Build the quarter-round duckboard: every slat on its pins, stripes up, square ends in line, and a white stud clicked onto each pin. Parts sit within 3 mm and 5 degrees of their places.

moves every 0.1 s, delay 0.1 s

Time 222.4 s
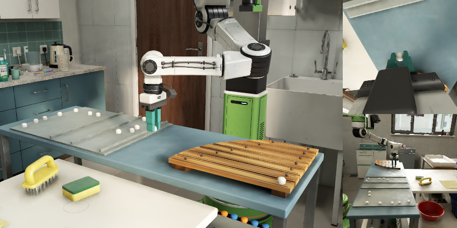C516 R489599548500600500555500584021e571536539

R545500467
R545500467e539487517
R546500467
R546500467
R545500468
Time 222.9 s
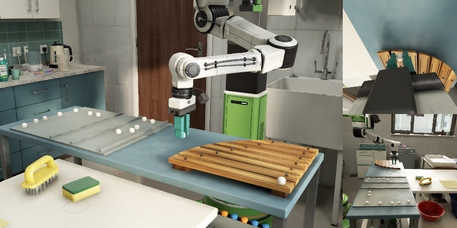C516 R513599531500600500555500584021e593530549

R545499467
R545499467e521490515
R545500467e518490513
R545500467
R545499467
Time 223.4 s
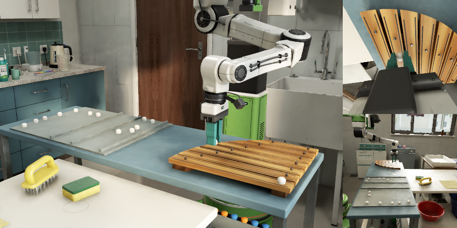C516 R537599514500600500555500584021e606526558

R545499467
R545500467
R545500467e503495502
R545500467e501495500
R545500468e498497497
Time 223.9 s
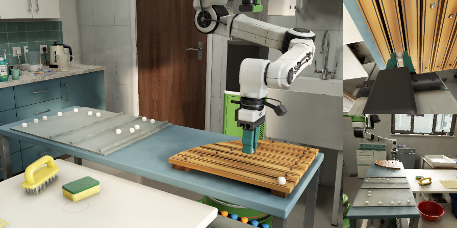C516 R562599496500600501555500584021e610525561

R541502471e496500496
R535504475e494501494
R523507483
R512508491
R504506497
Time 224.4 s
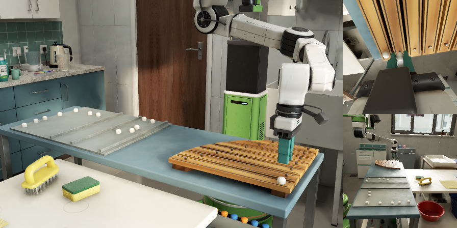C516 R581600482500600501555500584021e607525559

hold
hold
hold
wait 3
R500504500
R500508499
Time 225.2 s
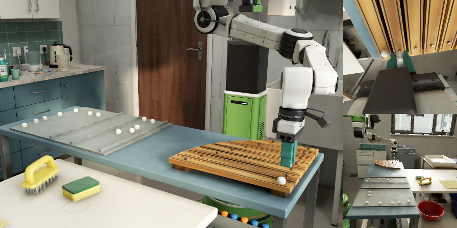C516 R582602482500600500555500584021e607526558

R499511500
R499511500
R500510500
R500508500
R500506500
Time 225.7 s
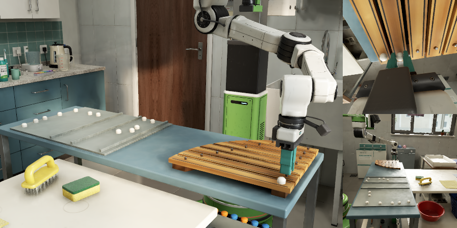C516 R582608481500600500555500584021e605529558

R500505500
hold
hold
hold
R500504500
R500507500
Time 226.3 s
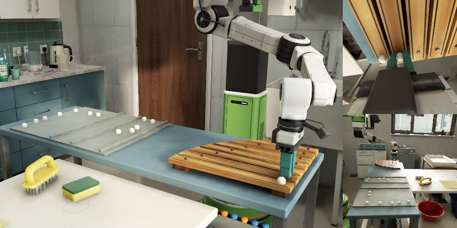C516 R582609481500600500555500584021e605530558

R500507500
R500508500
hold
hold
R500505500
R500502500
R500500500
R500498500
hold
hold
R500497500500500500512
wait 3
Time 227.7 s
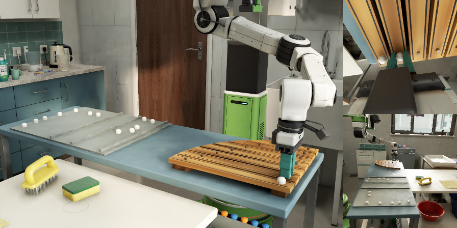C516 R582610482500600500555500584021e605531558

hold
hold
hold
hold
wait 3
R499493500
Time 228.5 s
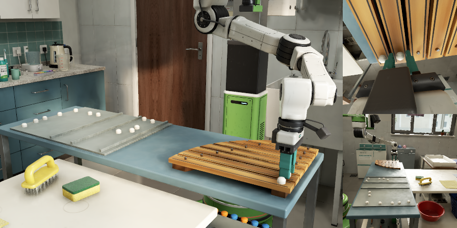C516 R582609481500600500555500584033e605530558

R497485503
R487482514e511487507
R475484526e514488510
R465490534e514494513
R460497539e510501511
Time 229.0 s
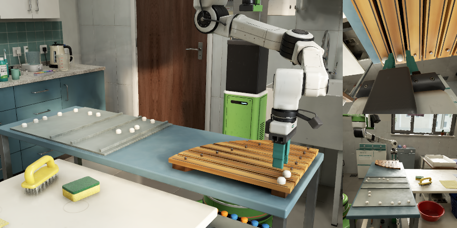C516 R577603487500600500555500584033e609526561

R459499541e507502509
R459500542e505503507
R459500542e502503503
R458500541e498504499
R458500541e495504496
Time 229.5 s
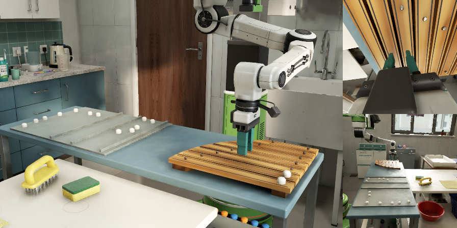C516 R555602508500600500555500584033e613527565

R458500541
R459500541
R459500541
R459500541
R459499541
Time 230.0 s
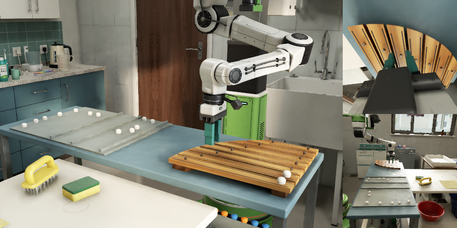C516 R533602529500600500555500584033e608530562

R459499541e474511481
R459500541
R459500541
R459500541
R459500540
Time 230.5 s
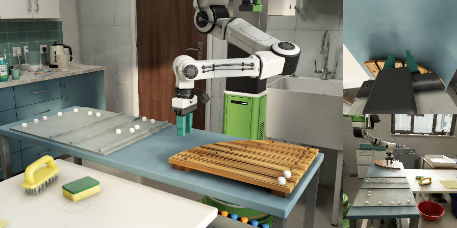C516 R511602551500600500555500584033e593538552

R459499541
R459499541
R459500541
R460500540
R460500540e438514496
